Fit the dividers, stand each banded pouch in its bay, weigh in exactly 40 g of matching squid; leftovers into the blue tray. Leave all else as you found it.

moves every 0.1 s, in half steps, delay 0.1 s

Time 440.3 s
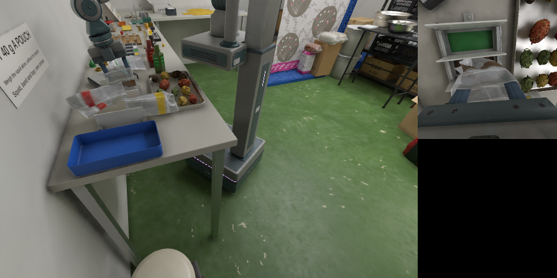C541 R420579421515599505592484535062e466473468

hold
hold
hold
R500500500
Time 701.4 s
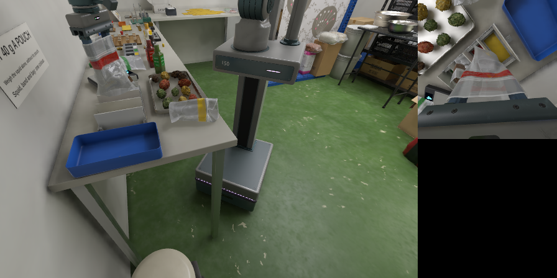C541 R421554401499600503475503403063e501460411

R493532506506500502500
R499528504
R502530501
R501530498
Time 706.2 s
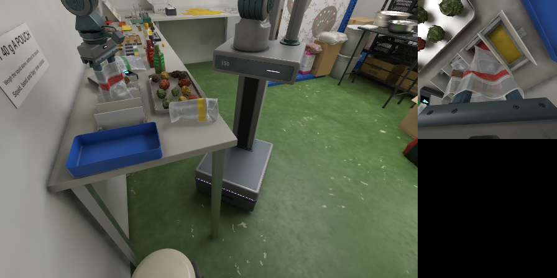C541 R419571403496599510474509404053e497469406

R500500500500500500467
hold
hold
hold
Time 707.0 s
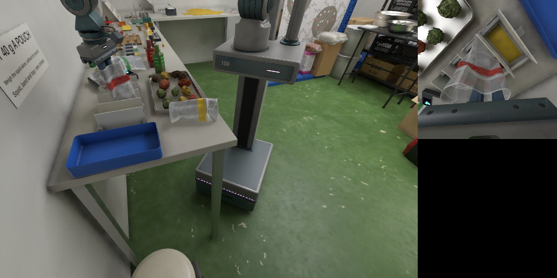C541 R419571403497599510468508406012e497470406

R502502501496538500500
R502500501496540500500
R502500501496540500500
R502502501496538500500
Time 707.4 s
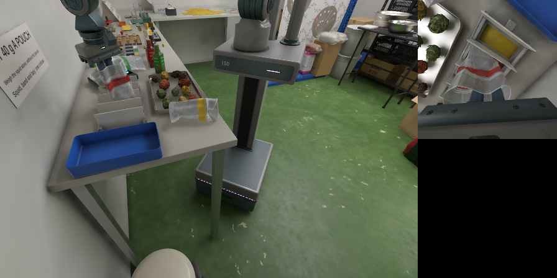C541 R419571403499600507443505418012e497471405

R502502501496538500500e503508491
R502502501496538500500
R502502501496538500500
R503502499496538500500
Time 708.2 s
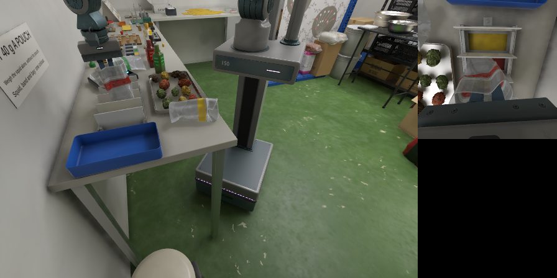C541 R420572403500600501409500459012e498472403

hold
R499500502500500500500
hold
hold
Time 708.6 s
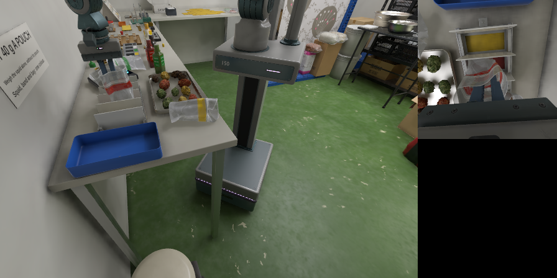C541 R420572403500600500406500466012e498473403

hold
hold
hold
hold
hold
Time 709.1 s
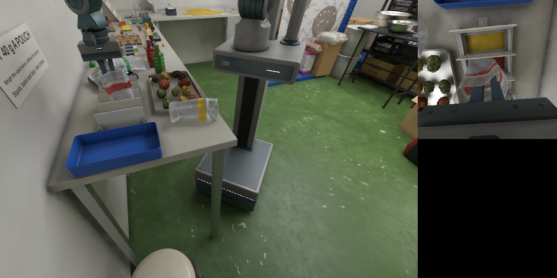C541 R420572403500600500406500466012e498473403

hold
hold
hold
hold
hold
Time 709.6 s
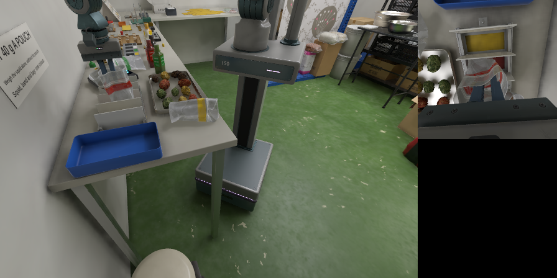C541 R420572403500600500406500466012e498473403

hold
hold
hold
hold
hold
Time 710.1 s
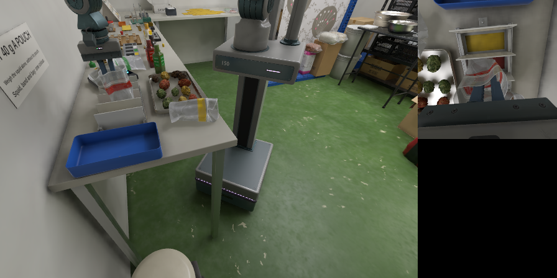C541 R420572403500600500406500466012e498473403

hold
hold
hold
hold
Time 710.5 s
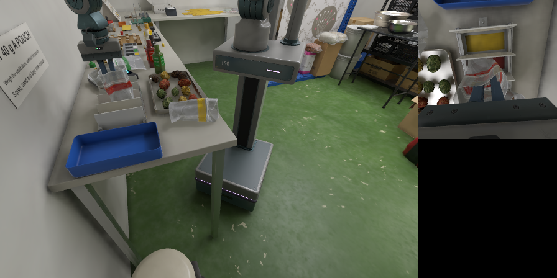C541 R420572403500600500406500466012e498473403

hold
hold
hold
hold
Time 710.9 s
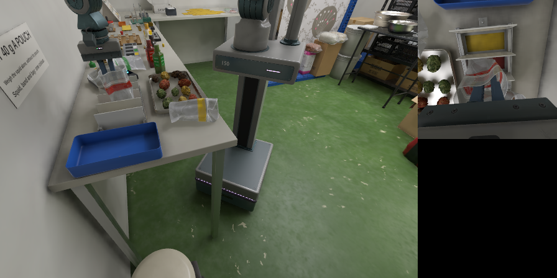C541 R420572403500600500406500466012e498473403

hold
hold
hold
hold
hold
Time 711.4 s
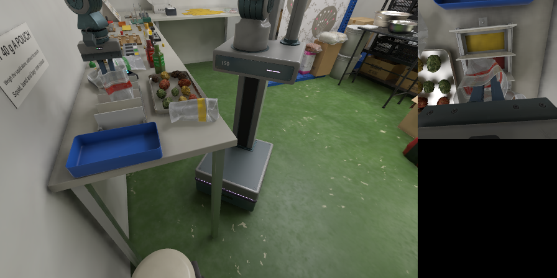C541 R420572403500600500406500466012e498473403

hold
hold
hold
hold
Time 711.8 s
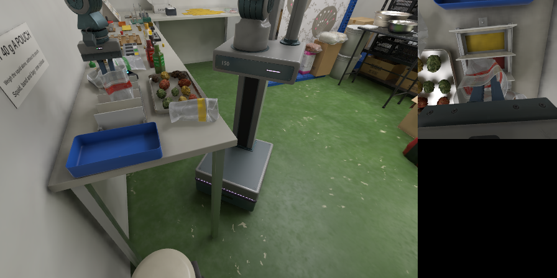C541 R420572403500600500406500466012e498473403

hold
hold
hold
hold
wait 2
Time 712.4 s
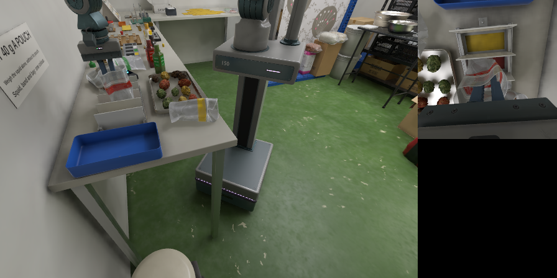C541 R420572403500600500406500466012e498473403

hold
hold
hold
hold
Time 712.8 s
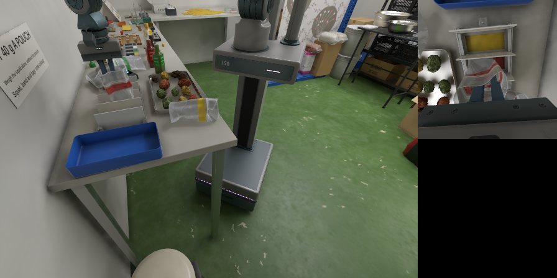C541 R420572403500600500406500466012e498473403

hold
hold
hold
hold
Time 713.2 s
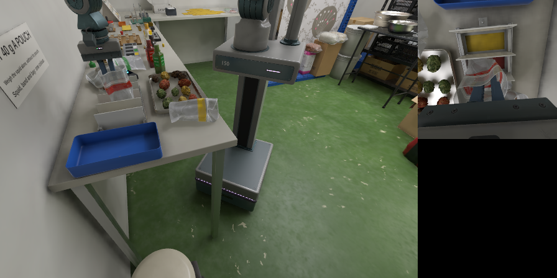C541 R420572403500600500406500466012e498473403

hold
hold
hold
hold
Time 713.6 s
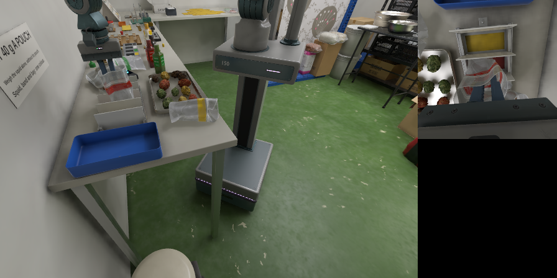C541 R420572403500600500406500466012e498473403

hold
hold
hold
hold
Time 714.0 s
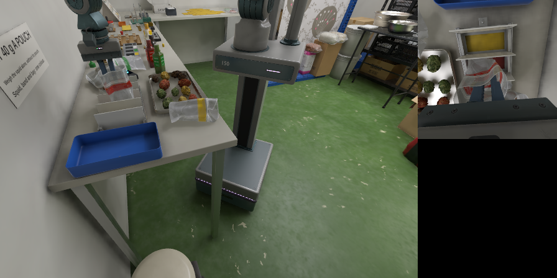C541 R420572403500600500406500466012e498473403

hold
hold
hold
hold
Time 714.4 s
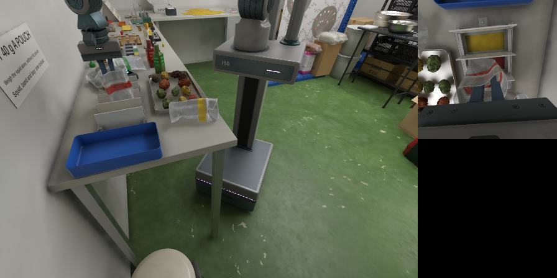C541 R420572403500600500406500466012e498473403

hold
hold
hold
hold
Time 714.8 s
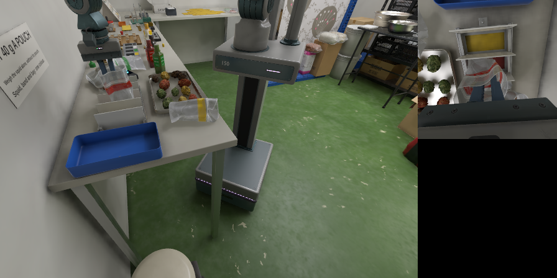C541 R420572403500600500406500466012e498473403

hold
hold
hold
hold
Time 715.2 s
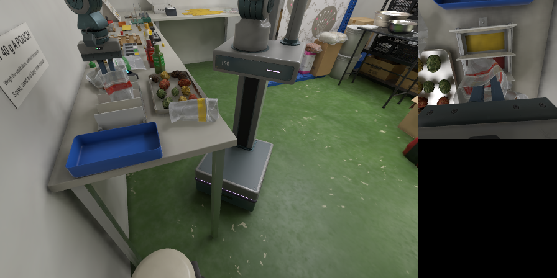C541 R420572403500600500406500466012e498473403

hold
hold
hold
hold
hold
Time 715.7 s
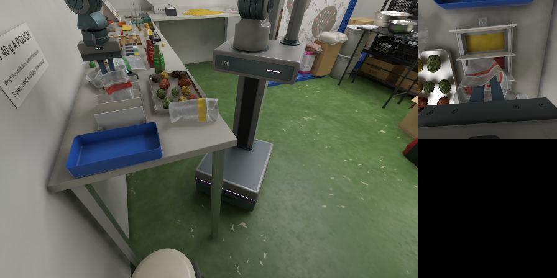C541 R420572403500600500406500466012e498473403

hold
hold
hold
hold
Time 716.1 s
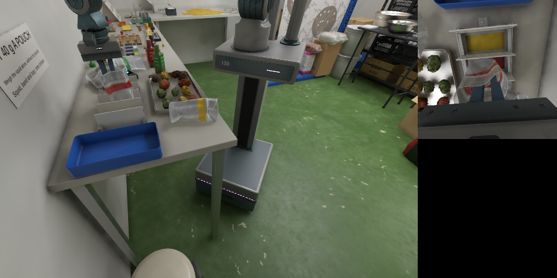C541 R420572403500600500406500466012e498473403

hold
hold
hold
hold
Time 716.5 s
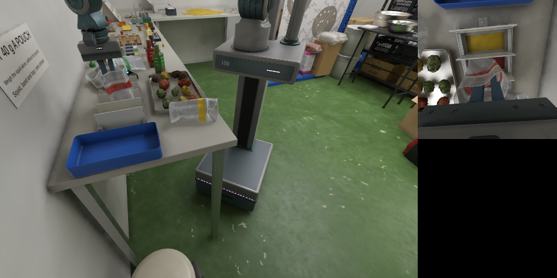C541 R420572403500600500406500466012e498473403

hold
hold
hold
hold
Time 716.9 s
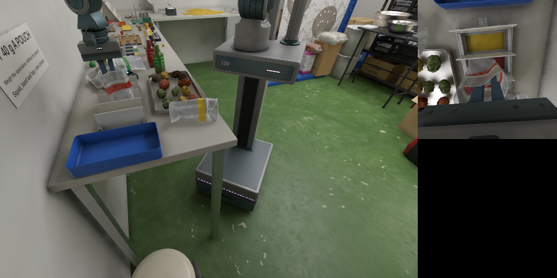C541 R420572403500600500406500466012e498473403

hold
hold
hold
hold
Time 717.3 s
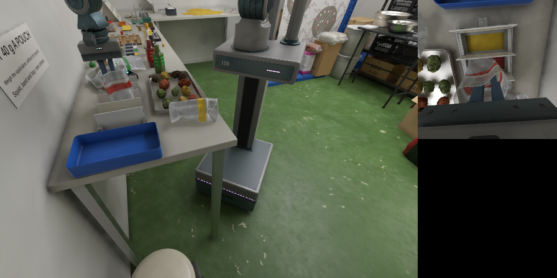C541 R420572403500600500406500466012e498473403

hold
hold
hold
hold
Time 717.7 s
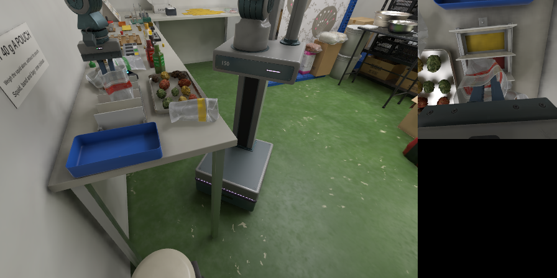C541 R420572403500600500406500466012e498473403

hold
hold
hold
hold
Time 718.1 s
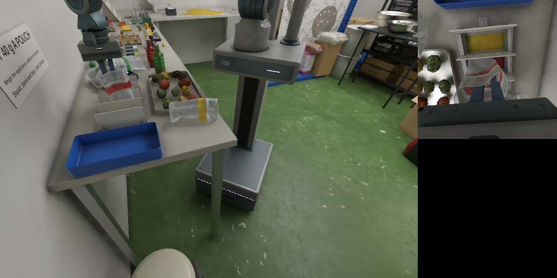C541 R420572403500600500406500466012e498473403

hold
hold
hold
hold
hold
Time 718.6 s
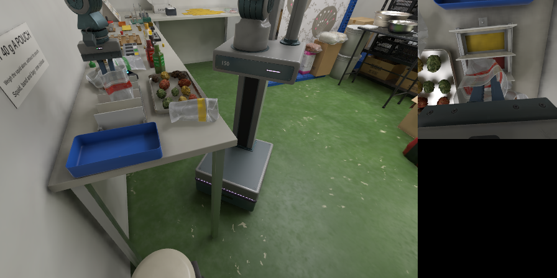C541 R420572403500600500406500466012e498473403

hold
hold
hold
hold
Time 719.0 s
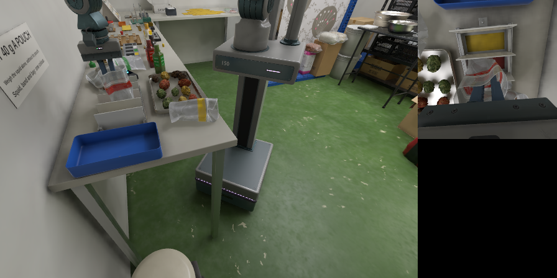C541 R420572403500600500406500466012e498473403

hold
hold
hold
hold
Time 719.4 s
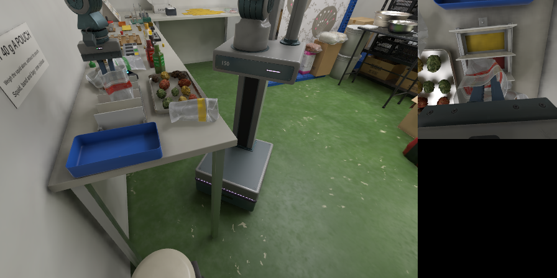C541 R420572403500600500406500466012e498473403

hold
hold
hold
hold
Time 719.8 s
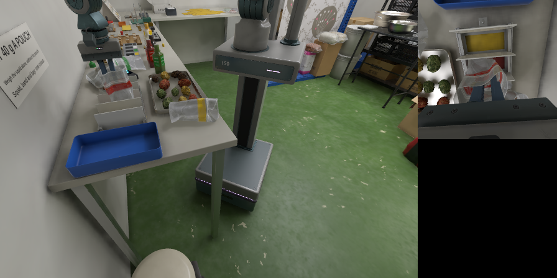C541 R420572403500600500406500466012e498473403

hold
hold
hold
hold
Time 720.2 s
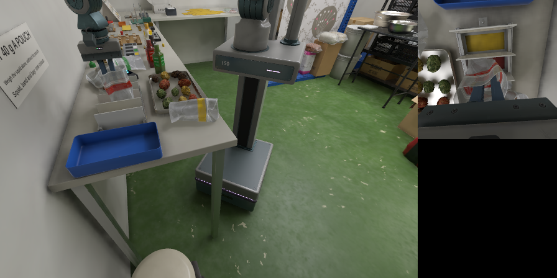C541 R420572403500600500406500466012e498473403

hold
hold
hold
hold
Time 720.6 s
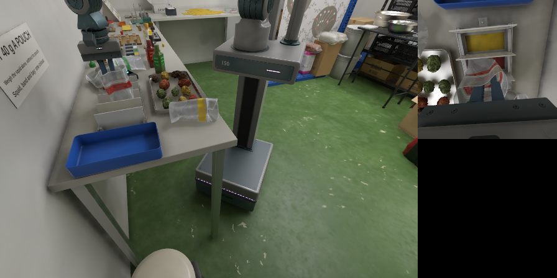C541 R420572403500600500406500466012e498473403

hold
hold
hold
hold
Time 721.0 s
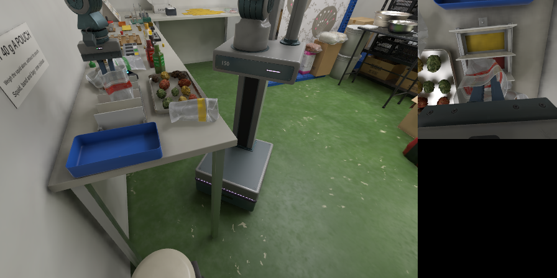C541 R420572403500600500406500466012e498473403

hold
hold
hold
hold
hold
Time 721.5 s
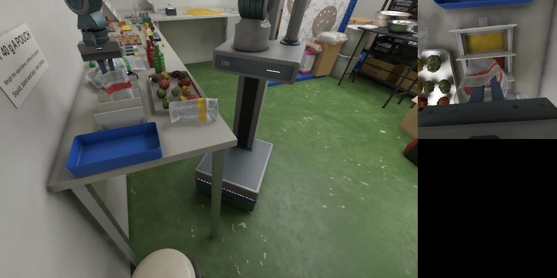C541 R420572403500600500406500466012e498473403

hold
hold
hold
hold
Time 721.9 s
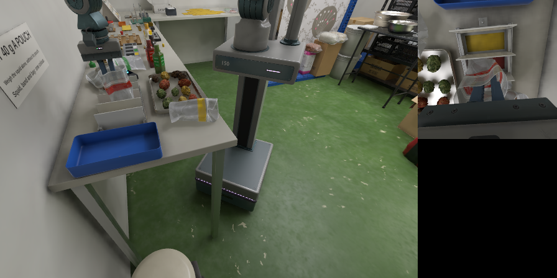C541 R420572403500600500406500466012e498473403

hold
hold
hold
hold
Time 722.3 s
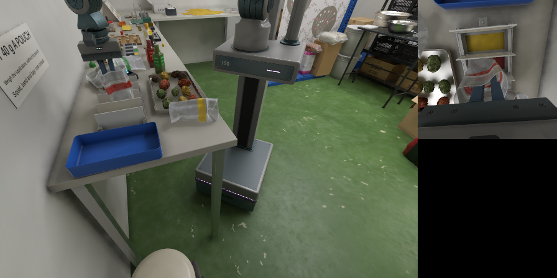C541 R420572403500600500406500466012e498473403

hold
hold
hold
hold
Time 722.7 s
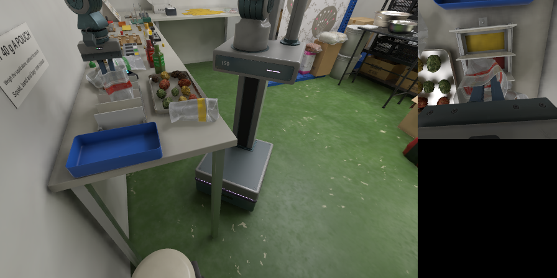C541 R420572403500600500406500466012e498473403

hold
hold
hold
hold
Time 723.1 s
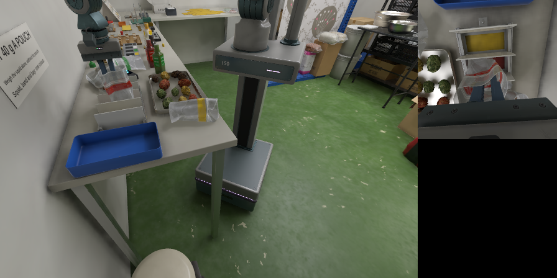C541 R420572403500600500406500466012e498473403

hold
hold
R500500500500500500494
R500500500500500500494
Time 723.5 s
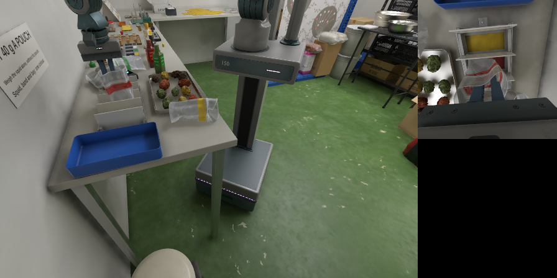C541 R420572403500600500406500466011e498473403

R500500500500500500495
hold
hold
hold
R502500501500504500500
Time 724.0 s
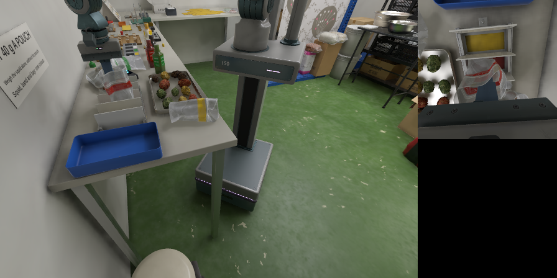C541 R420572403500600500406500466000e498473403

R504500501500516500500
R505500504500530500500
R505500504500538500500
R505500504500540500500
